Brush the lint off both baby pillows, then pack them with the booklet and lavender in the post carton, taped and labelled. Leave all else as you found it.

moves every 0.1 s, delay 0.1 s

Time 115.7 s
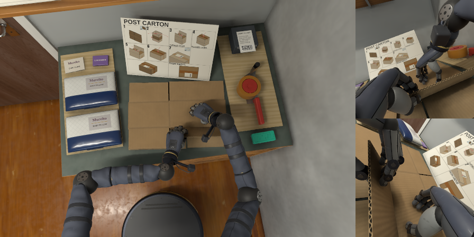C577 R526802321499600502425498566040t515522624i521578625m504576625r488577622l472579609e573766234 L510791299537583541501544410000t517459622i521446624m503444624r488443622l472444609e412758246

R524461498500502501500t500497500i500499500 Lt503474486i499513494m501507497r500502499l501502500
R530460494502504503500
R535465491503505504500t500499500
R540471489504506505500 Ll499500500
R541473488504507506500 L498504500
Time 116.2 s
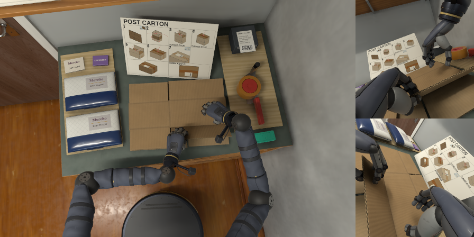C577 R540785318496600504428495569044t515517624i521576625m504576625r488577622l472579609e583760230 L511792299536582544502547412000t517459622i519446624m504443624r488442622l472445609e413760245

R541473487504508506500 L498501500e499497502
R536471487504508506500 L498487500498499500500e499490506
R530470486505508507500 L499470500496500500500e498485509
R522468485506509507500 L500461501495500499500r500501500l501500500e499481510
R515466483506511508500e514496474 L500460502495500500500e501479511
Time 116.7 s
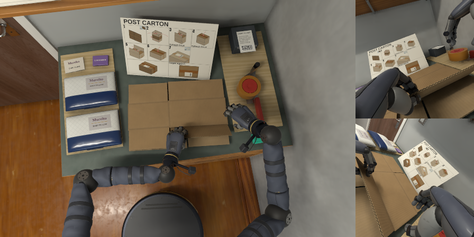C577 R560769312486598514440480578044t515517624i521576625m504576625r488577622l472579609e597756216 L510786299536583542502544410000t517459622i519445624m504444624r488443622l471445609e412756248

R507463481506512509500e512498474 L501461506494500500500e503477511
R500463480507512509500e510499475 L501462510493500500500t503476488r500505498l501501499e504477511
R496462481507512509500e507500478 L500462514492500500500e504476510
R493462481507512510500 L499463516491500500500e505476509
R487466484507511509500 L499466519490499500500i501516493r501502500e507474509
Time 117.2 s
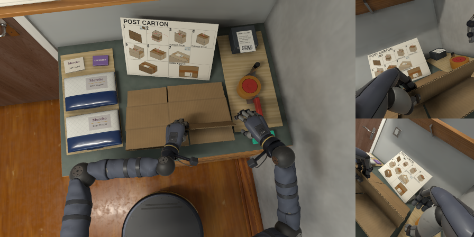C577 R563749302475592531463461585044t515517624i521576625m504576625r488577622l472579609e603755202 L510765303536588532502533406000t517457621i519444624m504444624r487445621l473446609e413744253

R480472489507511509500 L499468522489499500500e509474508
R471479496506510508500 L499470527488500500500e512474507
R462485502505509507500 L499471530487500499500e516474506
R455490506505509507500 L499472531486500499500e518473504
R455492507505508507500 L499474528487500500500e520469503
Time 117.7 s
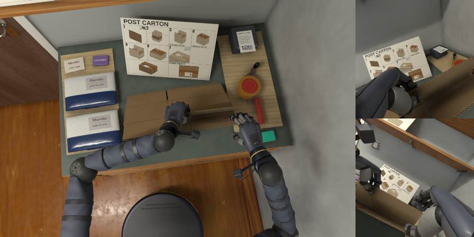C577 R550734298469582548488447584044t515517624i521576625m504576625r488577622l472579609e601758202 L510748315537592512502512401000t518457621i521444624m504445624r488446622l473446608e420730257

R471495505 L499484517492500500500e514478502
R490498501501501501500 Le503493500
R499500499
hold
hold
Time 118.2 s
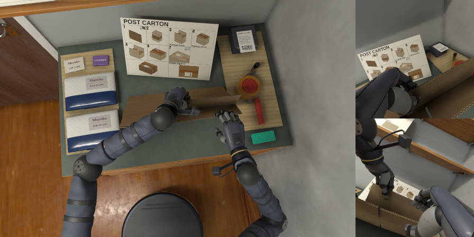C577 R538732301468578554498443582044t515517624i521576625m504576625r488577622l472579609e594763211 L510741322537593500502499400000t518457621i521444624m504445624r488446622l473446608e425721258

hold
L499499499t502477487i499517492r499500500
L498499498
hold
hold
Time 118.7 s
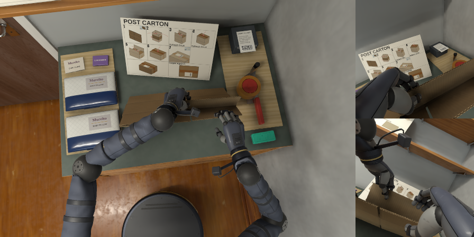C577 R538732301468578554497443582044t515517624i521576625m504576625r488577622l472579609e594763211 L509741322537593500502499400000t520457621i525445624m504445624r487445622l473446609e425721258

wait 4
Lt499476487i495517491r501501500
hold
hold
Li491517491
R500501500t500504500i500497500m500497500r500496500l500497500
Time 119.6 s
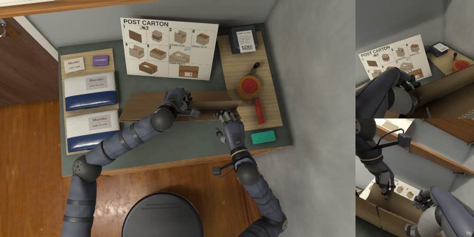C577 R538732301468578553497443582044t515517624i521576625m504576625r488577622l472579609e594763211 L509741322537593500502499400000t520459622i529447623m504445624r488445622l473445609e425721258

R500509505t500505500i500496500m500495500r500495500l500496500
R500519512i500496500m500496500l500496500 Li497517492l501500500
R499524515i500499500m500499500 Ll499500500
R500525515t501508499i500496500m500499500 Lt504475487i501516493
R500525514t500501500i500500501l500499500 Li503514494
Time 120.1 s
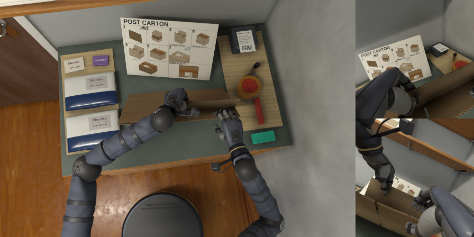C577 R538739305468578553497443582035t515522624i521572625m504571625r488572622l472574609e592766210 L510741322537593500502499400000t515458621i516445623m504445624r488445622l473445609e425721258

R500523513t501506499i500497500m500498500
R500515509t500497500i500501500m500500501 Li501516493l501501500
Ri500499500m500501500
Ri500501500m500501500
Rt500502501i500497500m500496500r500496500l500497500
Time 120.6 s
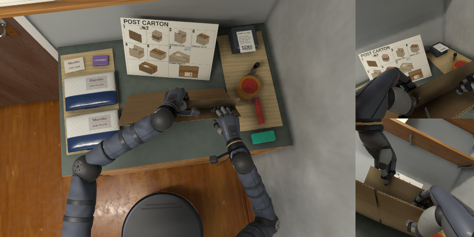C577 R538748310468578553497443582031t515525624i521571625m504571626r488572622l472574609e589770208 L510741322537593500502499400000t517457621i519445624m504445624r488445622l473445609e425721258

Ri500494500m500495500r500494500l500495500
Rt500504500i500495500m500495500r500494500 Lt504475486i500517492l499500500
Rt500505500i500495500m500494500r500494500l500495500
Rt500505500i500495500m500495500r500494500l500495500
Rt500504500i500495500m500495500r500494500l500495500
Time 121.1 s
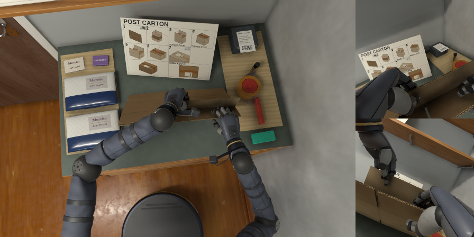C577 R538748310468578554497443582023t515528624i521565625m504565626r488565622l472568609e589770208 L509741322537593500502499400000t517457621i520445624m504445624r488445622l472445609e425721258

Rt500505500i500494500m500494500r500494499l500494500 Lr499500500l501501500
Rt499505500i500494500m500495500r500499499l500494500
Rt499505500i500494500m500494500l500494500
Rt500505500i500494500m500494500l500494500 Lr500501500l499500500
Rt500505500i500494500m500500499l500494500
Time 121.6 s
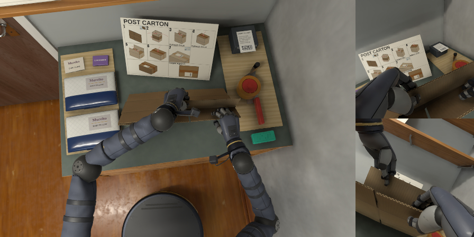C577 R538748310468578554497443582007t515535625i521557626m504557626r488560621l472559609e589770208 L510741322537593500502499400000t517457621i520445624m504445624r487444623l473445609e425721258

Rt500505499
Rt500505498i500496498m500497498l500497500
Rt502518493i499491495m500492498r500499500l501498499
Rt504528487i499485493m500490497r500497499l501497499
Rt504532484i499483492m501491496
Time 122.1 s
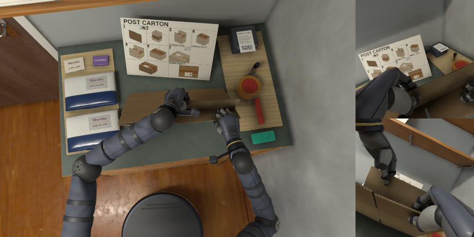C577 R538748310468578553497443582000t515538624i521552625m504554625r488560621l472554610e589770208 L510741322537593500502499400000t517457621i520445624m504444624r487444623l472445609e425721258

Rr500497499
hold
Ri502483492m500491496
Rt505530485r500499500
hold
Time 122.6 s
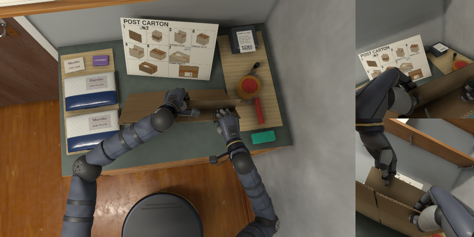C577 R537748310468578554497443582000t514540624i517552625m505553625r488557620l472554610e589770208 L510741322537593500502499400000t517457621i520445624m504444624r487444623l471445609e425721258

hold
hold
Lt505474486i499518492m500507497
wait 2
R498497503496489490500 L496497508501499500500e497492500
R497494507491479481500 L493494517502498500500t505474485i503516492m501507496e498483501
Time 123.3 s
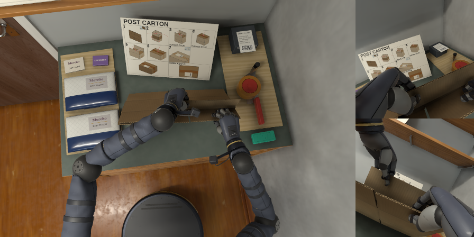C577 R538748310468578554497443582000t515539624i519552625m504553625r488556620l472554610e590770208 L510741322537593500502499400000t517457621i517445624m504445624r487444623l471445609e425721258

R498491508490479481500 L491492521502498500500e498482501
R497491506490482484500t503529486r500499500l500499500 L490493520502499500500t504476487i502515493m501503498r501506497l501501500
R496489505490484485500 L488493519503499500500t503476487i498518491m500504498l501500500
R495487505491484486500 L485494519r500502499
R495485505492483487500e495487519 L482494520502498501500e496491500
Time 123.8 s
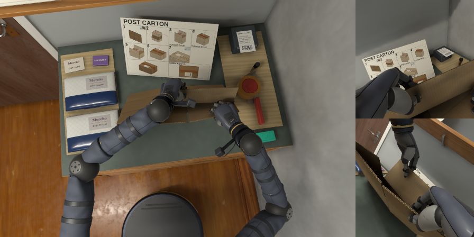C577 R536745313481594529453465581000t517540624i519554626m504552625r488555620l473551609e595751224 L506737331538593505504503400000t521457621i524444624m505445624r487447621l472445609e424715259

R494485505491482488500t500528486i500479490r500499500l500499500e482479534 L481494520503498501500i490520490r500499501l500501500e494491500
R494483506491482488500 L477495520503498501500t496475487i490521489r500500501l502501500
R493481506492480489500t497526487m501490494 L474497520503497501500t495476487m500502499r501503499l503501500
R495483504496478490500i499478491r500499500 L472498519t494476487i496519491m500501500r501502499l504501499
R498485502500475491500 L471500518503497501500t493475487i499517492
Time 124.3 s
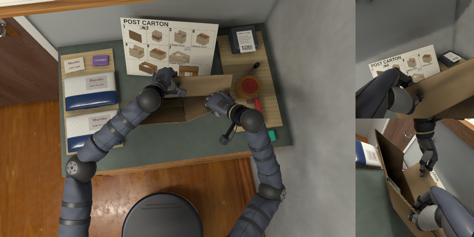C577 R532737316494599512424487563000t519542623i521557627m504553625r488554620l473550609e585739241 L498732340538592508504507400000t526458621i520445623m504448623r487448622l472444610e423711259

R501486502503474491500t495524488i499474489l500499500 L472502517503496502500t493477489i500513495m500502499l499501499
R502486504504474492500t495522489i502471487m500486493r500499500 L471503516
R501486506503474493500 L469504516501496502500i493512496r500501499l498499500
R499486507503474495500t494521489i500474489m500487493 L467504517
R496486505503477496500t494522489i499473488m502490494r500499500l500499500 L469503518502500502500t491478490i497515494
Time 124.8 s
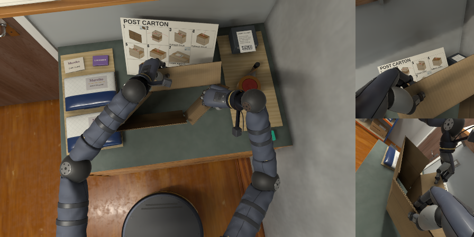C577 R531731319500599517402496521000t518543623i520559627m503553625r488553620l473549609e577730250 L486728347538592510507508401000t529458621i523443625m504449622r488449621l472445609e419709258

R494489502503480497500 L475497517502504501500t496478490m501504498r500501500
R496492497502480499500 L479497511502506501500
R499496492501480499500t496525488i497477490r500499500e498484503 L483499505502506501500
R499498490501480499500e504482500 L484500503502506501500
R500499490501480499500e504483499 L485501502501506500500t498479489r500501499l500501500
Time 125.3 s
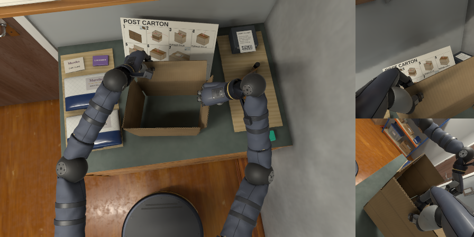C577 R529727319495598520402499482000t517542624i522556627m506552624r488552620l473549609e571722255 L474728353538592508498509400000t525457621i519445624m505447623r488449621l472444609e416709258

R500499490500480500500t496524488i499476489m499491495r500499500e500485501 L485501500501506500500
R500499490500480500500 L485501498501507501500
R499499490500480500500 L485501497501507501500
R498499490500480499500 L486501496501506500500
R499499490500480499500 L487501495501506501500
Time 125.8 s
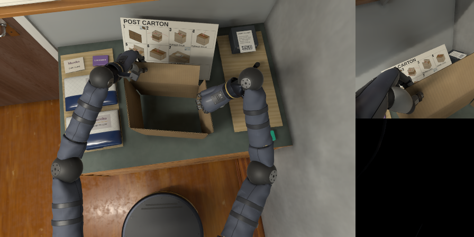C577 R528727314488598518415499448000t516542624i520556627m503551624r488551620l473548609e569716256 L467728352539592503484510402000t526456621i519445624m505448623r488450620l472445609e412711258

R499499492500482499500e503472497 L490501494500506501500
R502500500500495500500e506476496 L495501497500499500500
R503501509500508500500e504490497 L501502500501491500500e493500499
R504503514500515500500 L505504502501488501500t498480490l501501500
R502502515500516500500t495524488m501493496r500499500 L506504501500487501500
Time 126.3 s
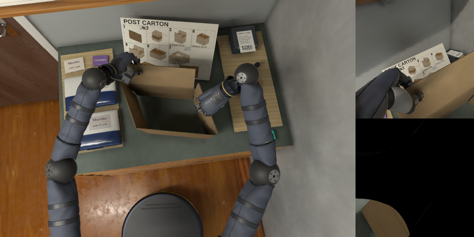C577 R528727314486598516423500436000t516542623i521556627m503551624r488551620l473548609e570707255 L464728350539592503483510402000t526456621i519445624m505448623r488450620l472445609e407712257

R501502515500516500500 L507504500500487500500t499480490m500505497
R500502515501516500500 L508503499501487500500
R499502514501516500500m502491495r500498499 L509503497501487500500
R498502514500515500500 L509503496500487501500t500479490i501513495l499500500
R497505515 L504504493500487500500
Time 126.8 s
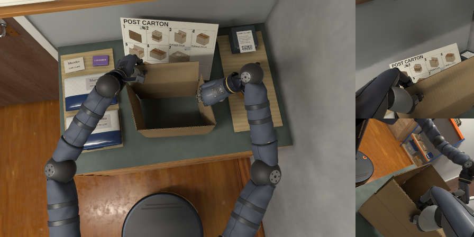C577 R529729322492598519408500461000t514541624i521554626m504552625r488551621l473549609e570708255 L468730350537592511506510401000t526457621i519445624m505447623r488449620l473445609e407712257

R497507514501502500500 L498507491501487500500
R496508509501503499500 L498508494501491500500t500479489i499511495
R498507503501506499500t497519491i499484493m499493496 L504508498t500484493i499509497m500504498
R504505501501505500500t499507498i500495498m500498499r500499500 L506505500t500494498i500503499m500501499r500501500
R507503502t501500500i500502500m500501500r500501500l500501500 Lt500501500i500499500m500499500r500499500l500499500
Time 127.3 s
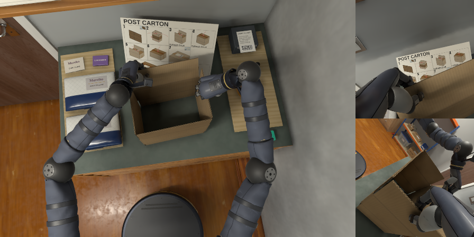C577 R528731328494598520404500472000t514540624i521553626m505552624r487551621l472549609e568708256 L468733348535592517522510403000t527457621i522444624m505447623r488449620l472445609e405713257

R504502503t501499500i500503500m501503500r500502500l500502500 Lt500502500i500498500m500498500r500498500l500498500
R499501503t501498500i500504500m501504500r500504500l500504500 Lt499503500i500497500m500497500r500496500
R497499502t500497500i499504500m501504500r500505500l500505500 Lt499504500i500497500m500496500r500495500l500496500
R498497501t500488500i500511499m500512501r500510500l499517500 L501498500t493515502i500489500m500487501r500484501l500487500
R498497501498501500500t500480500i499518499m499515500r500519501l499524500 L499487504t490518502i499488500m500488502
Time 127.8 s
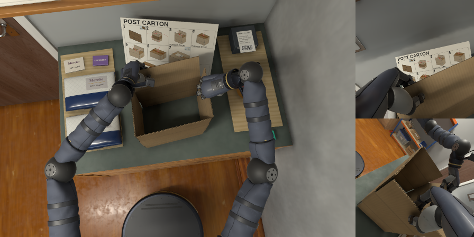C577 R529732329494598521403500474005t515537624i521558626m506556624r487554621l473553609e568708256 L469734348534592517523510403004t527461622i522440625m505444623r488445621l472443609e406714257

R498497502497502500500t500475500i500523499m498525500r500523501l501524501 L496476509t490513502i499492500m500490502r500488501l500491500e509482501
R497497502497503499500t500473500i500526500m499526500r500526501l500524499 L492474509501502501500t494505501i499498500l501494500
R498497502497503499500t500473500i500527500m499528501r500528500l499525495 L488476504501503503500
R498497502497503499500t501478499i500520500m499524500r500525500l500522493 L484480496502505505500m499499500
R498498502497503499500t501486498m499516499r500518499 L480483489503508507500
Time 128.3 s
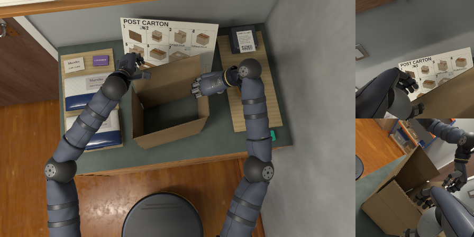C577 R528730330496599516403500478074t514502625i521592626m505590626r487588622l472590609e564706258 L466723351533593517520511403031t516477624i521430625m505431625r488430622l472428609e408707257

R497498502497502499500i500506498m500508499l501506496 L475487482504511509500t499500500
R497497502498502499500i500504499 L472490477505512510500
R497497502499503499500i500503499 L472491475505513510500
R498498503499504500500 L472491474504513510500
R498499502499504500500 L474492474504513510500e465498484
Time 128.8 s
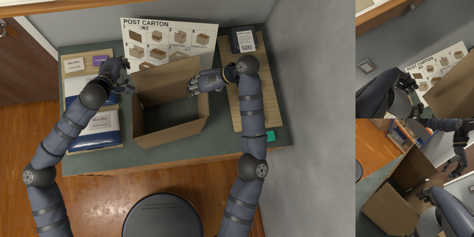C577 R527729331498599512401500483096t515488623i521606624m504606625r487606621l473601604e559704259 L453716341521596520498521402031t515477624i521430625m504430625r488430622l472427609e391706252

R497499501498503499500 L476494473504514509500t500496500i500502500m500504500r500505500l500504500
R497500500 L478497471505516507500t500488500i500510500m500512500r500512500l500512500
R496500499 L481501468505517505500r500512500l500512500
R496500499 L487504465505519502500t500491500i500510500m500505500r500506500l500505500
R497500499 L492508462505521499500t500497500i500504500m500503500r500503500l500503500
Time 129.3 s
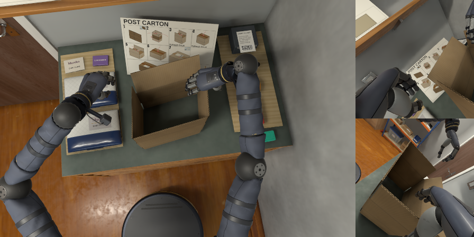C577 R525729331499600509401501487096t515488623i521606624m504606625r487606621l473601604e557703260 L440714326512596525468528410014t515468624i521438625m504440625r488440622l472437609e372708242

R497500500 L495511460505523497500m501500500
R497500500 L497513459505524496500t500495498i500501499m500503499
R496499499499500500500 L497514458505524495500t500499500i500502500m500501500
R497500499 L498513461504523495500t500496499i500502500m500502500e479517472
R497500500e498498500 L499508476502514497500t501492497i500504499m500502499e488508483
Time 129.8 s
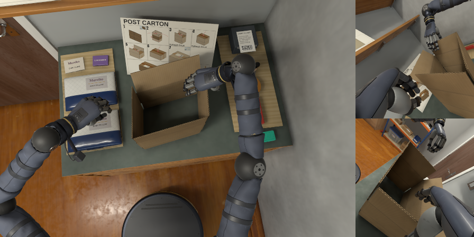C577 R524729331499600509401500487096t515488623i521606624m504606625r487606621l473601604e557703260 L437720304527592528435539434004t515462623i521442625m504443625r488443622l472440609e356720226

R498500500 L500502492500505499500t500502500i500499500m501500500
R498499500 Lt500504502i500499501m500499501
R498501500499499501500 Lt499505502m500499501
R497500500
R495499499500500500500
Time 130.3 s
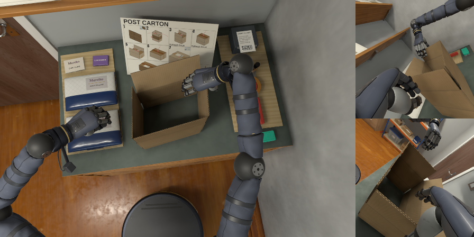C577 R522729331499600508401500486096t515488623i521606624m504606625r487606621l473601604e556702260 L437722298533591526428542444005t515463624i521443626m504443626r488443622l472440609e353722222

L500500500
hold
hold
hold
hold
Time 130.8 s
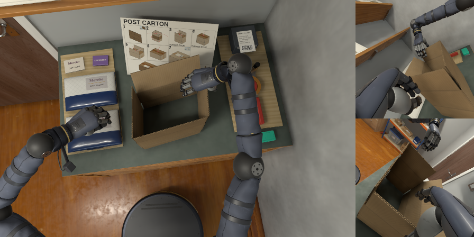C577 R521728330499600508401500486096t515488623i521606624m504606625r487606621l473601604e556703260 L437722298533591526429542444005t515463624i521443626m504443626r488443622l472440609e353722222

hold
hold
L501499499
R500499500
hold
